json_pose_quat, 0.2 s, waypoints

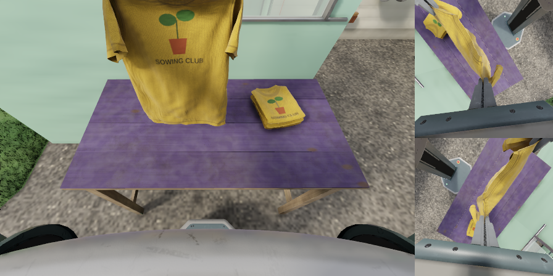R 567 -40 513, -1 0 -100, 91 42 0, 2. L 566 184 513, -1 -1 -100, -91 42 0, 3. Base. Head 0 58. Camera 125 1 652, 53 0 -85, 0 -100 0
{"right": {"position": [0.567, -0.040, 0.513], "rotation": [0.002, -0.537, -0.843, 0.001], "gripper": 0.002}, "left": {"position": [0.566, 0.184, 0.513], "rotation": [0.005, 0.537, -0.844, 0.003], "gripper": 0.003}, "base": [0.000, 0.000, 0.000], "head": [0.000, 1.011]}

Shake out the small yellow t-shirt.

{"right": {"position": [0.537, -0.041, 0.467], "rotation": [-0.003, -0.548, -0.836, 0.002], "gripper": 0.000}, "left": {"position": [0.537, 0.183, 0.467], "rotation": [-0.002, 0.548, -0.837, 0.003], "gripper": 0.000}, "base": [0.000, -0.001, 0.000], "head": [0.008, 1.009]}
